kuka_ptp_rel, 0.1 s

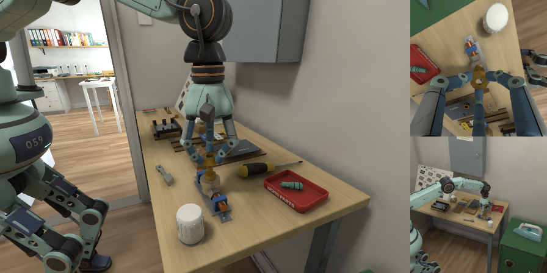R joints 19 59 47 3 65 -168, 623 -220 105, 0 -1 -100, -85 52 0, 28, tips 0 -21 146, 19 12 146, -19 12 146. Torso joints 241. Camera 622 -576 296, -2 92 -38, 100 1 -3

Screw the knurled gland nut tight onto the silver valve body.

PTP_REL {A1 -0.01, A2 0.18, A3 -0.01, A4 0.00, A5 -0.16, A6 0.00}
GRIP(12.9)
